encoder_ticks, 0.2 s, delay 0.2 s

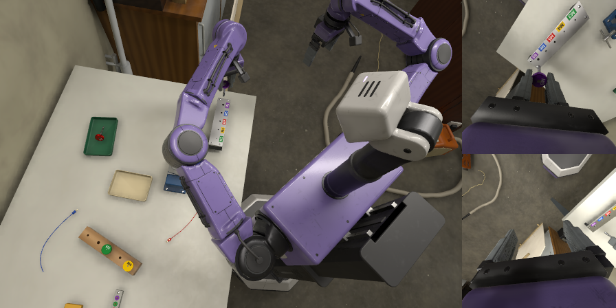R joints 155 77 58 118 -4 -146 101, 367 -337 268, 0 0 -100, 0 100 0, 94. L joints 110 -1 82 64 -32 -112 82, 515 -73 170, 0 1 -100, 32 95 1, 29. Torso joints 649. Base. Camera 110 334 949, 24 -30 -92, -66 -75 7
3814,2921,2708,3386,2003,388,3194,94,3299,2038,2979,2777,1685,771,2982,29,649,0,0,2048

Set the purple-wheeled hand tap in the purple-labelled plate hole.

3814,2920,2708,3386,2003,388,3194,94,3270,2047,2966,2802,1638,821,2982,21,649,0,0,2048
